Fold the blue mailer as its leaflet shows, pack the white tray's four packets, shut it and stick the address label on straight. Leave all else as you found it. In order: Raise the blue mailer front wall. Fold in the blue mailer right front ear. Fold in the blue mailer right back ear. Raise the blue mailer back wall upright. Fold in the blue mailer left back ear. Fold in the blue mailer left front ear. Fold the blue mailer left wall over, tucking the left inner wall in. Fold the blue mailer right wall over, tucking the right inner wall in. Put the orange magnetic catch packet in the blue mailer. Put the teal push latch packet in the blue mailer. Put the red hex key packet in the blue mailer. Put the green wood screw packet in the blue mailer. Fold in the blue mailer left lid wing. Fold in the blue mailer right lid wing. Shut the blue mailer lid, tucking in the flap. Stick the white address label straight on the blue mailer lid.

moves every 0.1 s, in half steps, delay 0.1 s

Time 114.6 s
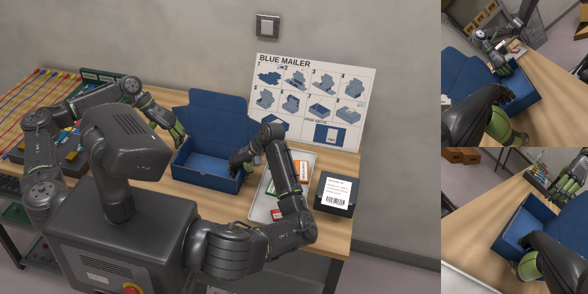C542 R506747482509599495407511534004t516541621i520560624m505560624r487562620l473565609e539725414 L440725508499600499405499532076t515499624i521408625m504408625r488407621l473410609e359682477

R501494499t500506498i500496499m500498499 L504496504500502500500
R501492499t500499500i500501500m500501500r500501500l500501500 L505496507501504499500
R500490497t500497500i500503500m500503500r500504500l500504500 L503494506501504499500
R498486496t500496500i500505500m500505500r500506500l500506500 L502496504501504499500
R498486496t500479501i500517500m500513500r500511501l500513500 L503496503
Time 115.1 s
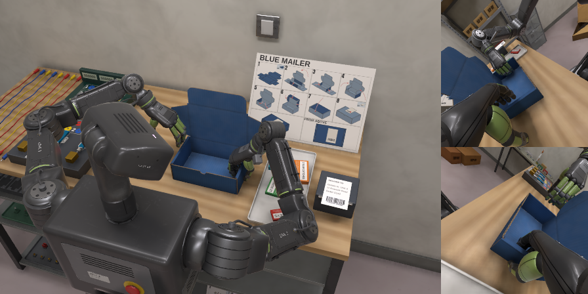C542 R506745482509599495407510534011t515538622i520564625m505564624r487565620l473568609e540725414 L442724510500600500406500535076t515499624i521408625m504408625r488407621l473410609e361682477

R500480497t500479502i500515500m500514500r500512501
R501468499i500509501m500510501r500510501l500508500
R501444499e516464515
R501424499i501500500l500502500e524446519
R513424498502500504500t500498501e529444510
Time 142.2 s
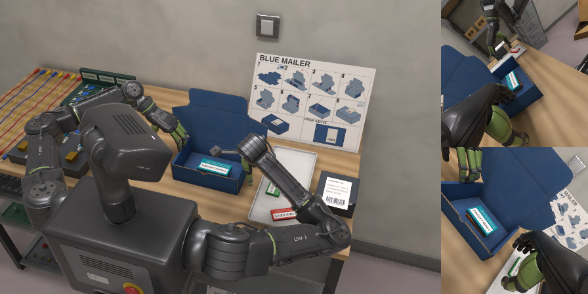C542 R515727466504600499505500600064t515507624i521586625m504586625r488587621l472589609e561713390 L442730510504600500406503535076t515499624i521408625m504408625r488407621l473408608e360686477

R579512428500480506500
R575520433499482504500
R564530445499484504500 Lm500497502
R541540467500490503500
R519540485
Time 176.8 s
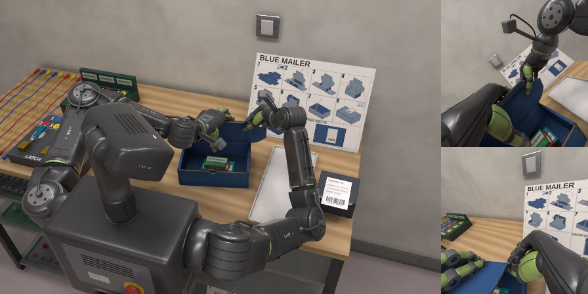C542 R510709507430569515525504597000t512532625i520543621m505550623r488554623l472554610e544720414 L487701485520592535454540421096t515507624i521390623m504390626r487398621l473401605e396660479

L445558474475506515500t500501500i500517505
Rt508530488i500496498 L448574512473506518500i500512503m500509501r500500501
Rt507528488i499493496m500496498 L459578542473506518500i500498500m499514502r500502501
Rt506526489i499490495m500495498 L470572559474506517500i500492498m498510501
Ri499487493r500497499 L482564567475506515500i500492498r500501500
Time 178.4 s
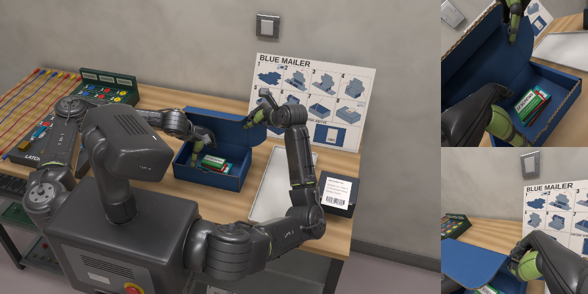C542 R510708507430569515526505596001t515534624i522549623m505551623r487551622l473550608e544719415 L473731498499600500443499418096t515510624i521398625m504398626r488397622l473401604e383674482

Rt500495500i502510501m500508501r500507500l499508500 L503498508504496496500
Rt500482500i501523502m500518502r500523501l499523501 L505504507
Rt500480500i501527502m500521502r500526500l499523502 L503520506504498498500
R506498497t500485500i499520501l499517501 L501548501t500493502
R511498497i498510500m500512500l501512499 L497578497t501490503
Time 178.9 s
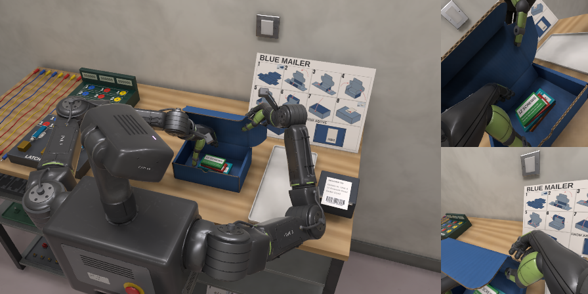C542 R510708507430570515526505596041t515517624i524574625m505571625r487575622l472574610e544719415 L475731500501600501445501417096t513516621i521398625m504398626r488397622l473401604e385676482

R517500496e500500497 L493600496t502486505i500499500l499498499e503552503
R520502496i498501500r500501500e508496491 L489606501507498498500t502475510i500503501m500501500e500554500
R497502506i499501500m499502500 L499500504500500500500t502462515i499508502m499502499
R488502510 L496496499t503454520i499512503m500502499
Lt504460512
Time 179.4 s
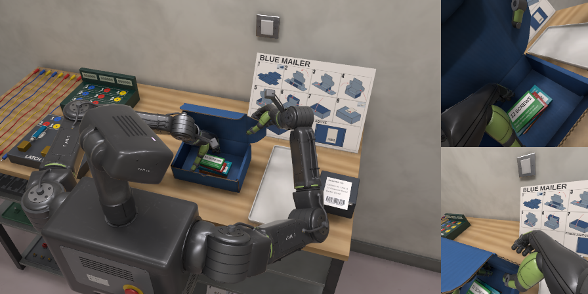C542 R513708506430569515526505596052t515513624i521580625m504580625r487581622l473583609e545718414 L476734499495600492444491417096t509520619i521405627m504403626r488397622l472399604e388676482

Lt505465508i500506501
Li500503500
Li500502500
L494526503t505466507
L494524503
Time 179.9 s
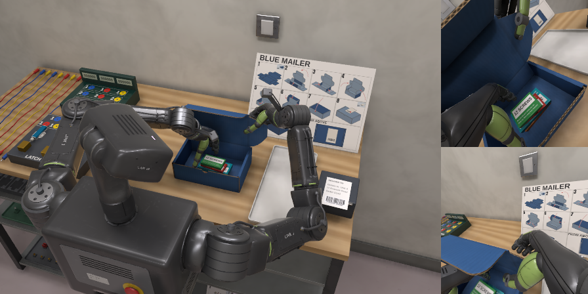C542 R512708506430569515526505596052t515513624i521580625m504580625r487581622l473583609e545718414 L476734499496600492444491418093t509517621i520412628m504405626r488397622l472399604e388676482

hold
L496522502
L496520502
L496520502
L496518502
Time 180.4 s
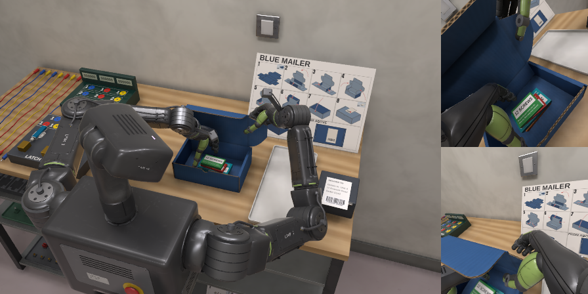C542 R512708506430569515526505596052t515513624i521580625m504580625r487581622l473583609e545718414 L476733499496600493444492418091t510515622i520412628m504405626r488397622l472399604e387676482

L496518502
L497516500
L497514500t505494502i501486497m500493499
L499510501511498494500t507493502
L499504501513498495500t507492503
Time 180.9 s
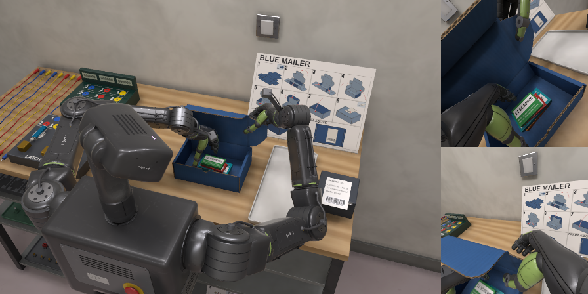C542 R512708506430569515526505596052t515513624i521580625m504580625r487581622l473583609e545718414 L476733499497600495444494417096t511516621i521402626m504400625r488397622l472399604e387676482

L497494497514498494500t508489504i500496499
L496486496514498494500t508486505m500499500
L496484499511498494500t507486504
L496486502t502493502
L496488504t497502499
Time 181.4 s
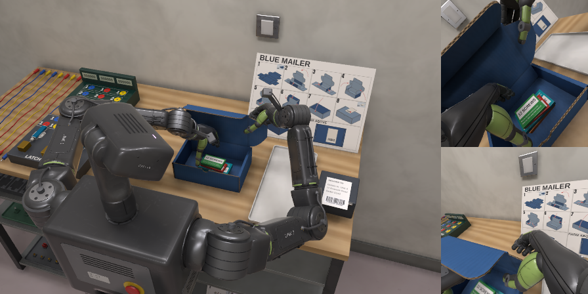C542 R513708506430569515526505596052t515513624i521580625m504580625r487581622l473583609e545718414 L475730500500600502445501417089t519502626i521398625m504398625r488397622l472399604e385675482

L496490504t496506498
L496494502
hold
hold
hold
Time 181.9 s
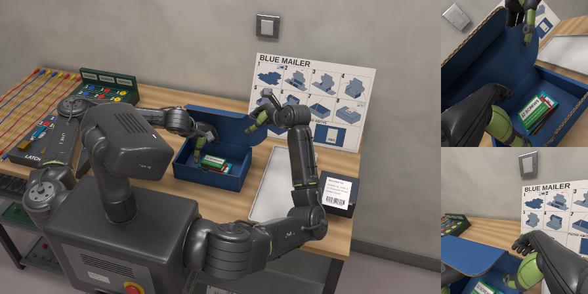C542 R513708506430569515526505596052t515513624i521580625m504580625r487581622l473583609e545718414 L475729501500600502445502417095t515508624i521398625m504398625r488397622l472399604e384675482

hold
Lm499499500
hold
L499500499
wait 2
R500498497
R511498494 L499508499501500499500m500499500
R526500489499500499500 L499520499e500506500
R545512487494498495500 L500534497
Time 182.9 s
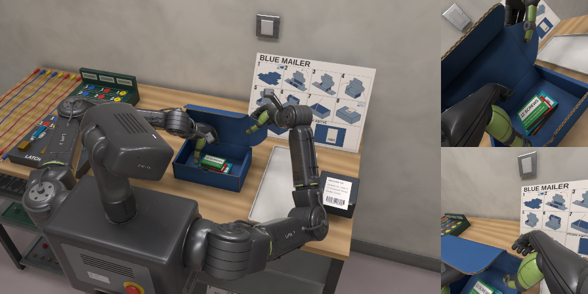C542 R515708505430570515526506596052t515513624i521580625m504580625r487581622l473583609e546718413 L475732501501600503445503417096t515508624i521398625m504397625r488397622l472399604e384675482

R557522485488496492500 L498542496499500499500m500501500
R553532486481496488500 L498548496
R536540490477494484500 L498554496
R511534497477494487500 L497548497
R492522500480498490500 L496538496
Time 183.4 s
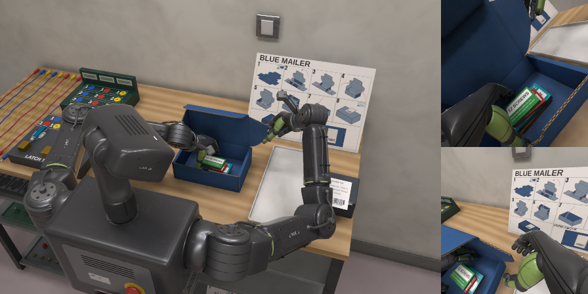C542 R527718502438578497523522595052t515513624i521580625m504580625r487581622l473583609e549713414 L475746500501600502445503417095t515508624i521398625m504398625r488397622l472399604e385683482

R487510499 L497526497
R494502497497500497500 L497518497
L497516497e503502500
L497520497e503502500
Lt500498501m501500500e501512499
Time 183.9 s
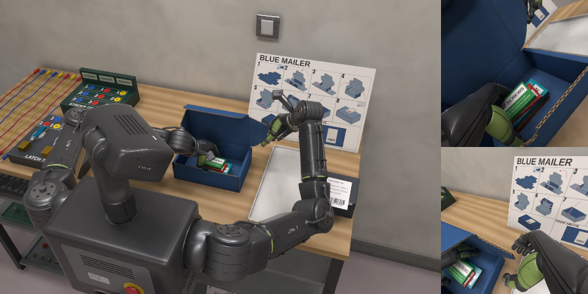C542 R526719502439579495523524594052t515513624i521580625m504580625r487581622l473583609e548712415 L475748501502600502445503417096t515511623i521398625m503398625r488397622l472399604e386684482

Lt500497501
Lm501499501
Lt500496501
R497496497 Lm501498501
R494496489e500510497 Lt501495501
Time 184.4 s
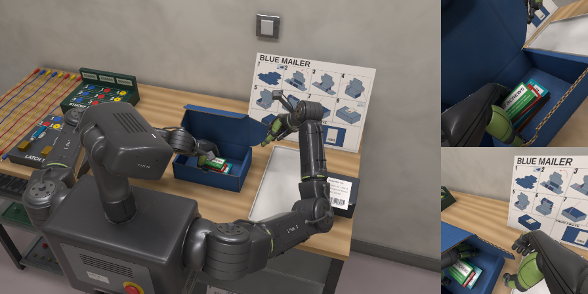C542 R526719502439579494523524594052t515513624i521580625m504580625r487581622l473583609e548711415 L475748501502600503445503416096t515510623i521398625m503399625r488397622l472399604e386685482

R490498478501500499500
R487500467504500498500 Lt501494501
R483500460510500498500
R477504460517500499500 Lt501493501
R473506464524500500500 Lm502498501
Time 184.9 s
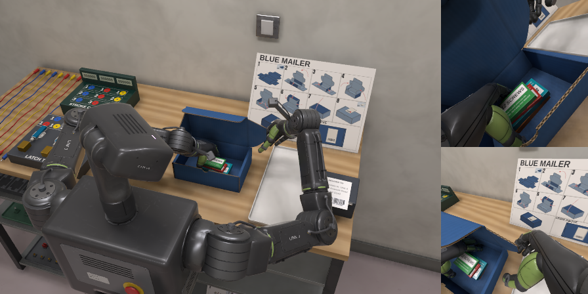C542 R521720492440580503524514596053t515513624i521583625m504580625r487581622l473583609e550719406 L475748501502600502445503416096t515510623i521398625m504398625r488397622l472399604e386685482

R466508472528500499500i500498500 Lt501494501
R461510478532500497500i500496500 Lt501494501
R453508487534498493500i501495500m501501501
R449508494531500487500i501495500 Lm502498500
R446506503527504482500i502496500
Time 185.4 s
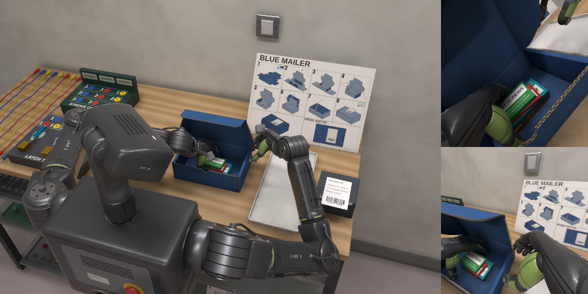C542 R511723489448581527525484595053t515513624i520581625m504581626r487581622l473583609e549730393 L475748500501600502445503416096t515509623i521398625m504397625r488397622l472399604e386685482

R445506510524508479500i502496500
R448506518520512475500 Lt501495501m501500500
R455504526516516474500
R462502533513518474500
R466502537509520473500i501502500 Lm501501501
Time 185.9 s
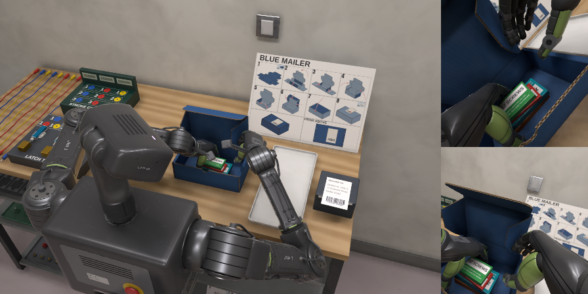C542 R502724494470584545531464588050t515513624i521576625m504581626r487581622l473583609e540736397 L475748500501600502445502416096t515509623i521398625m504396625r488397622l472399604e386685482

R474502541506520473500i501503500
R481500545502520477500i501504500
R489500542499514483500m501501499 Lt501495501m501501501
R493498534499508489500i499502500
R498498520m501503500 Lm500502501
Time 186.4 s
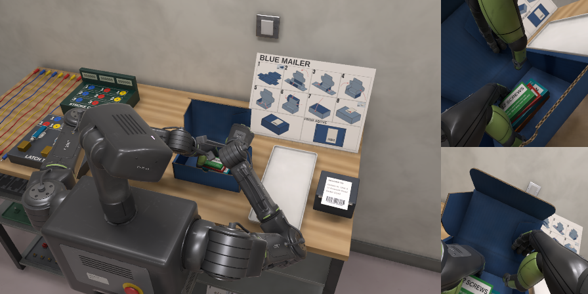C542 R498724504493586550536456582051t515513624i522580625m504577624r487581622l473583609e531736409 L475748500502600502445503417096t515510623i521398625m505397625r488397622l472399604e386685482

R500500508i499500500
R500500503499500499500m500505501
R500500503m500505501
Rm500505501
Lm500502501
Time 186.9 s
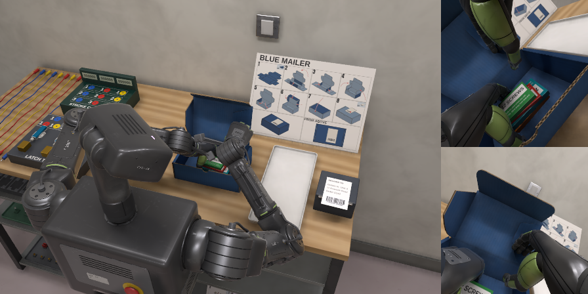C542 R498724505493587549536456582051t515513624i521580625m504579625r487581622l473583609e531736410 L475748500502600502445503417096t515510623i521398625m504397625r488397622l472399604e386685482

R501498496500498503500m500505500 L497516497t501497501i500498500m500500501r500497500l500498499
R503498479500492506500m500505500 L497508497t501497500i500498499
R511498461498488511500m500505500 L497496497m500499501r500498500
R523494445496484516500 L497482497
R531492439492480517500m500502500 L498464496t501498501m500499500
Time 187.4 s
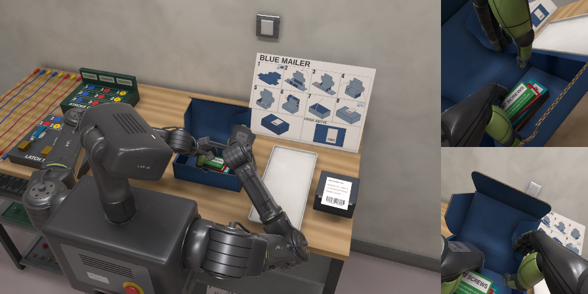C542 R500724497483586548533460585054t515513624i521580625m504584625r487581622l473583609e536737402 L475747501501600502445502417094t516507623i521400626m504396626r487394622l472397603e385685482

R541490443485478513500m500497500 L497450494500498500500t500502501m500499499e499468501
R542492451479478505500m500496500e536478476 L495446493499496501500t499503501e500464500
R529496456476480500500e546464482 L493448493499494501500t499503500e500468500
R514504458476482494500 L491452492499492501500
R504504460477484490500 L492456490499492501500t500503499
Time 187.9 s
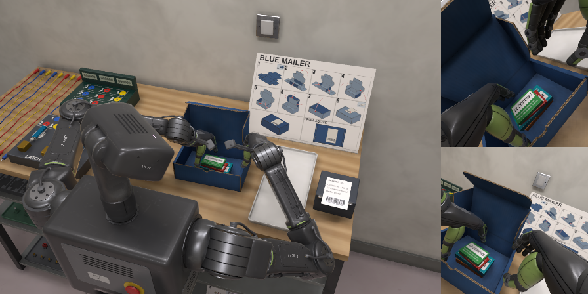C542 R509723484472592527518478596052t515513624i521580625m504581625r487581622l473583609e549729394 L474734499500600501449501414096t515509624i521400626m504395625r487394622l472397603e385676482

R493508464477484490500 L492462490497494503500
R492508471481486491500 L494470492497496503500
R495504479487490494500 L496480496
R497500489 L497490497500498500500
R497498497499500499500
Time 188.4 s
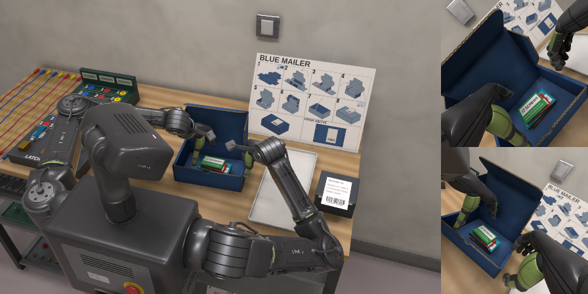C542 R508725476476597510506491599052t515513624i521580625m504581625r487581622l473583609e552725395 L473727497499600500452499412096t515511623i521400626m504395625r487394622l472397603e385673482

hold
hold
R503506500500492500500 L492480482497494500500t500488501i500505499m500509500r500509500l500506503
R507514501500486500500 L487460464497486500500t500485501i500508499m500512500r500512500l500507504
R507516501500490500500 L482440448496480502500t500487501i500508499m500512500r500511500e505458494
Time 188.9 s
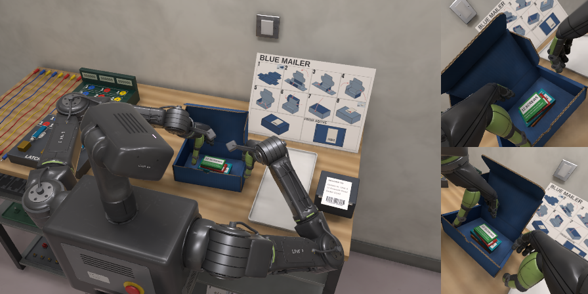C542 R509728477476597508500492600052t515513624i521580625m504581625r487581622l473583609e552725394 L471722492499600498459498409078t515499626i521407626m504404625r487404622l472402606e385670481

R503514497 L480428441493476502500i500509499m500512500r500511500l500505503e511448491
R500514497 L484418453493480502500t500496498i500512500m500512500r500511500l501509503
R499512499 L486410471493486502500t500491499i500513500m500512500r500511500l501510503
R497512500 L490402491492490503500t500489500i500512500m500512500r500512500l500512502
R497512500 L496398504492494503500t500488500i500505500m500505500r500506500l500513500
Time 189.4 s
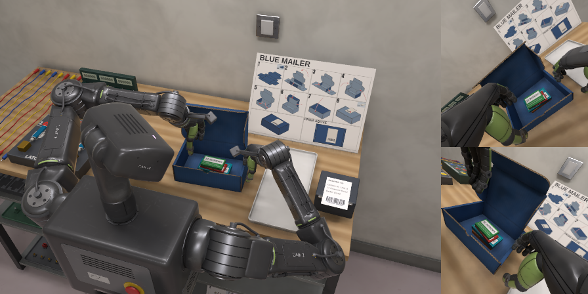C542 R509731477476597508500491600052t515513624i521580625m504581625r487581622l473583609e552727392 L468701484498600492472492404053t515489624i521422625m504421625r488419622l473414609e387657479

R499512499 L499400510492496503500t500496500i500504500m500505500r500505500
R499518499 L501408517493498502500t500497500r500503500l500503500e512458484
R499522499i500501501 L506432541493498502500t500497500l500501500e516472488
R499526499 L513460566493500502500t500494500i500503500e524490495
L518484587493500502500t500498500i501500500
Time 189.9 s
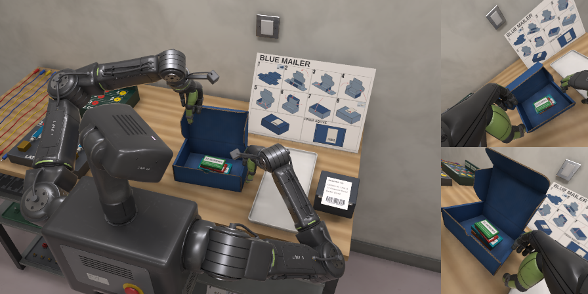C542 R509732477475596512500488599052t515513624i522579625m504581625r487581622l473583609e552728390 L470679494496599484474484405039t515480624i521427625m504425625r488425622l473424609e391649475

Ri498502501 L522498598493500502500t500494499i500503499m500502499
L522512601492500503500t500501500i500499500m500501500
L520524591492498503500
L516534569490498502500
Ri498503501 L509538546490500502500m500499500
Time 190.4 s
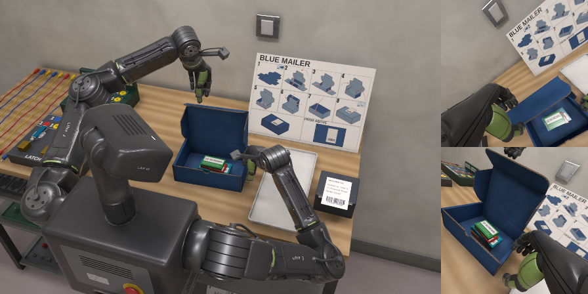C542 R509732477475596512500487599051t515513624i522579625m504581625r487581622l473583609e552728390 L475685516493596474475474407039t515480624i521426625m504426625r488425622l473424609e405654475

Ri498504501 L504526525
L500510508
hold
Ri498505501
hold
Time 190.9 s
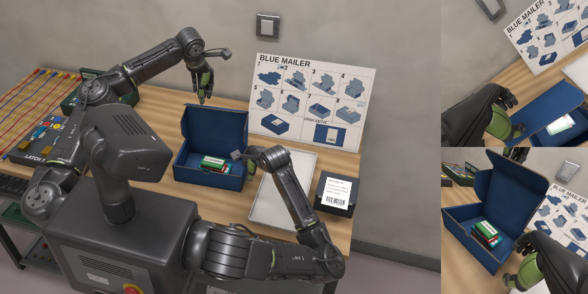C542 R509732477475596512500487599052t515513624i521579625m504581625r487581622l473583609e552728390 L476687518493596474475473407039t515480624i521426625m504426625r488425622l473424609e407656475

Ri497505501
L502500504
L502500507
Ri498506501
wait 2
L500514500496500502500
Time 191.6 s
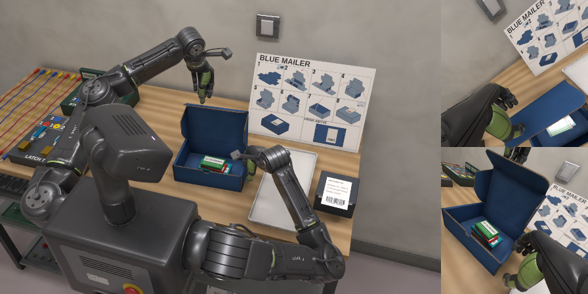C542 R509732477475596512499487599052t515513624i520579625m504581625r487581622l473583609e552728390 L476687518493596474475473407039t515480624i521426625m504426625r488425622l473424609e408656475

L501528499493500502500
Ri499507501 L503538494494500500500
L502538489e485512508
L500530476507500498500
L497520462518500495500
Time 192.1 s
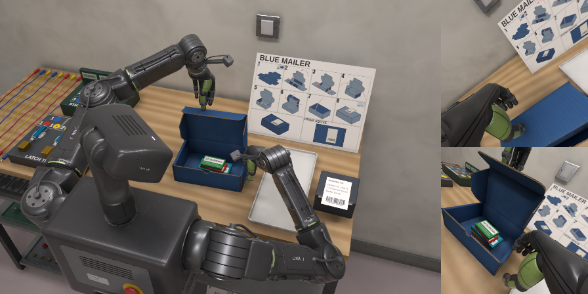C542 R509732477475596512499487599052t515513624i521579626m504581625r487581622l473583609e552728390 L477695516493595471475470408040t515481624i521426625m504426625r488425622l473424609e405659477

L496518453524500495500
L496518453525500493500
Ri499507500 L494522456525500493500
L491528459522500493500t502499500
R499526501 L491536462521500495500t502499500
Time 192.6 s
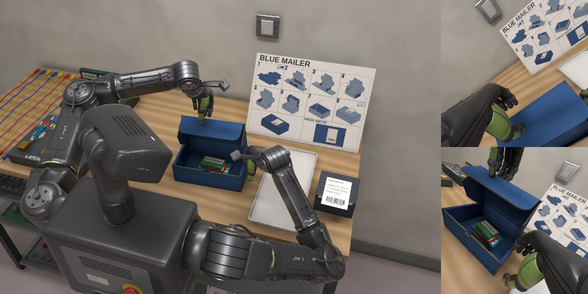C542 R509732476475596512500487599052t515513624i521580626m504581625r487581622l473583609e552728390 L475700504498600493474493404040t514481624i521426625m504426625r488425622l473424609e393660479

Ri498507500 L491540468521500495500e482504502
L493542472520500493500
L493544475520500493500t502498500
L495548479520500496500
L495548485520500496500t503497500
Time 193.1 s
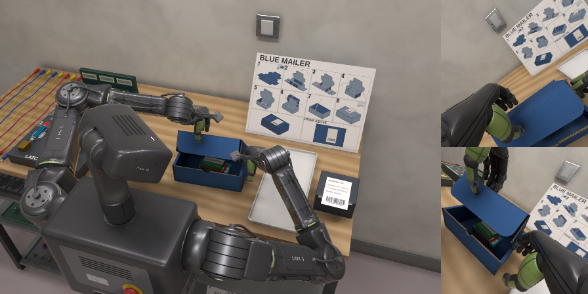C542 R509732476475596512500487599053t515513624i521581625m504581625r487581622l473583609e552728390 L473711494504599515474515405042t514483624i521426625m504426625r488425622l473424609e390662480

Ri499506501 L497544489518500495500t503496500
L500534494514500494500t503495500
Ri499505501 L501522501508500497500t503494500
Ri499502501 Lt501496500r500504500l500503500
Ri499501501 Lt501493499i500502500m500501500r500506500l500505500
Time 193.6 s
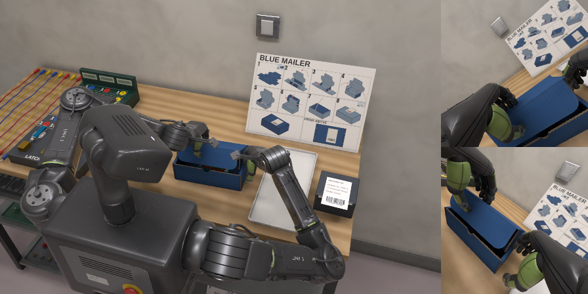C542 R509732476475596512500487599054t515513624i521584626m504581625r487581622l473583609e552728390 L472717492507597525474526407042t515483625i521426625m504425625r488426622l473424609e390666481

Lt501491499i500503500m500502500
Ri499500500 Lt501492499
Ri499500500 L501508511503500500500
Ri499499500 L499514516507500498500
L498526511514500497500t501494500i500501500e504508501
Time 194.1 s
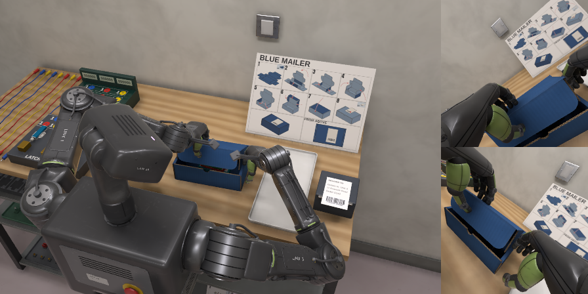C542 R509732476475596512500487599054t515513624i521583626m504581625r487581622l473583609e552728390 L472718493508596528474529408039t515482624i521428625m504427625r488430622l473429609e390667481

Ri499498500 L496534502518500495500t501496500i500499500m500499500
Ri499497500 L497534492515500495500t500497500
L498528487t500497499i500498500
Ri499496500 L502516483497500500500t500497499
L505508480489500503500r500501499
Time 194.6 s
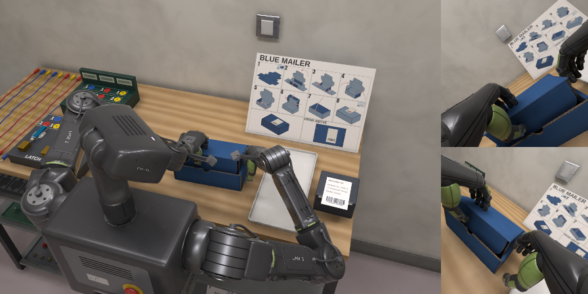C542 R509732477475596512500487599053t515513624i521582625m504581625r487581622l473583609e552728390 L472725490511592536475538411044t515484624i521426625m504424625r487429622l473429609e393670481

Ri499496501 L508502480485500505500t500492499i500503499m500503499r500502499
L506500481485500505500t500493499i500504499
Ri498496501 L505502480485500505500t499501501i500500501m500502500r500495500l499495500
L503504481486500503500m500502500
L502504491490500502500i500498501r500496500
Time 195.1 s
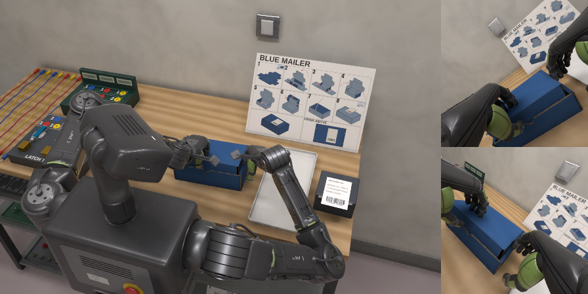C542 R509732477475596512500487599053t515513624i521582626m504581625r487581622l473583609e552728390 L473726484507597525474526407037t515478624i521427625m504424625r487428621l473426609e395671481

Ri498495500 Lt500501500m500503500
hold
R499500501500500500500 Lm500503500
Li500501500
Lm500503500
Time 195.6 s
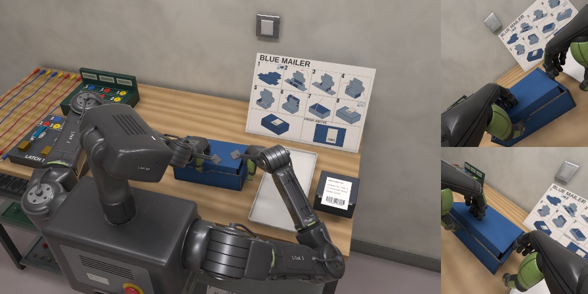C542 R510732478475596514500486599051t515513624i520577625m504581625r487581622l473583609e552728389 L474726484506597522473523406039t515480624i521425626m504426625r487425621l472424609e395671481

Ri501501500
Ri501502500 Lm500501500
hold
R496504496496500499500i501502500 L497512494493500502500m500501499
R494510495493500499500 L495530490485500505500
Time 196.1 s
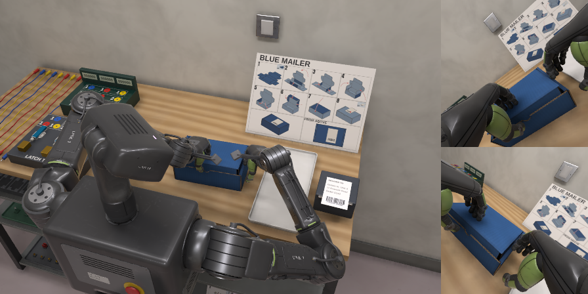C542 R510732477475596513500487599052t515513624i521579625m504581625r487581622l473583609e552728390 L474727483506598520473521406039t515480624i521426626m504426625r487425621l472424609e395671481

R493510496493500499500 L494532492485500505500
L497522497
R494512497496498499500 L497512500i500501499m500499500
hold
hold
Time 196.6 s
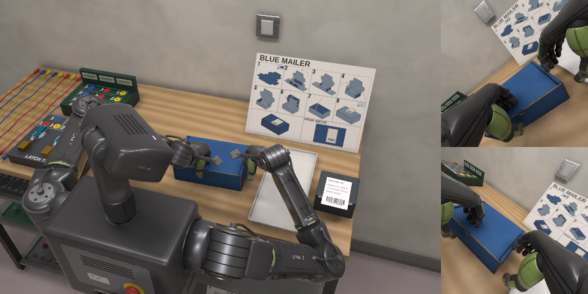C542 R510732477476596512500488599053t515513624i521581625m504581625r487581622l473583609e552728390 L473732482504599514473515405039t515480624i521425625m504427625r487425621l472424609e395674482

Lm500499501
R494510497 L497504500
R498494496 L494486500m500498501
R505470494 L487462502i501502500
R524450489501502499500 L476446508500504500500i500501500e467464497
R541444478508504497500 L464446513500510500500m500501500
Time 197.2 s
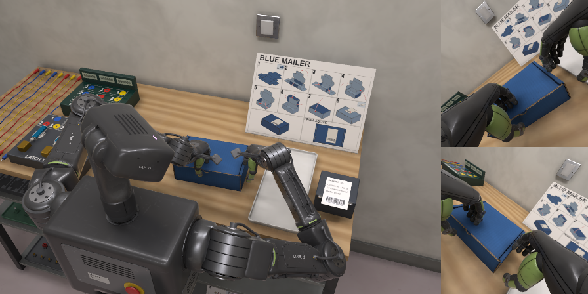C542 R512727476476596511500489599052t515513624i521580625m504581625r487581622l473583609e554725391 L471726483504599513472514405039t515480624i521427625m504425625r487425621l472424609e391670481

R555460469515508492500 L464460519497520500500i500499500m500501500
R562482465524514489500 L470482524496530502500
R563496463529516489500 L476496527496534502500
R565500462531516487500 L480500528497536500500
R563502460531516487500 L480500528497536500500
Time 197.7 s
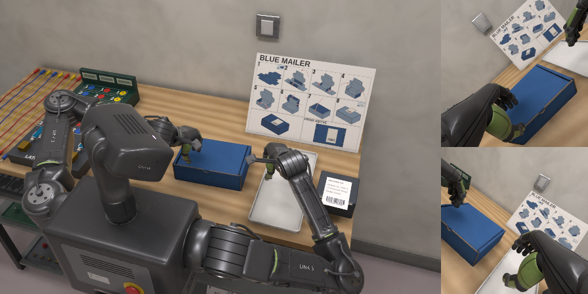C542 R528722468486594532509469595052t515513624i521580625m504581625r487581622l473583609e560722367 L464721489505599509450511414039t515480624i521426625m504426625r487425621l472424609e372669480

R562502462528516487500e484510396 L479500526497536503500
R559502459528516487500e464526405 L477500528499536501500
R559504456531516487500 L479500529497536500500
R555506442531516487500 L479500526496536502500
R553506427528516487500 L479498526496536502500
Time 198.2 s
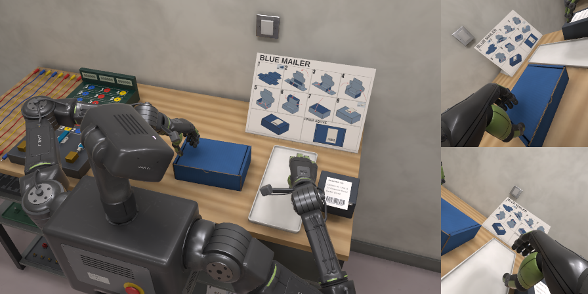C542 R545722458503581558516442580052t515513624i521580625m504581625r487581622l473583609e548729339 L459721496506600504424507436039t515480624i521426625m504426625r487425621l472424609e360672477

R551506417528516487500 L479498526497536500500e478502491
R548506414529516486500 L480500528499536501500
R547506413531516487500 L480500528499536501500
R547506416529516489500 L480500528496538502500
R542518439524514489500 L480500528496538502500
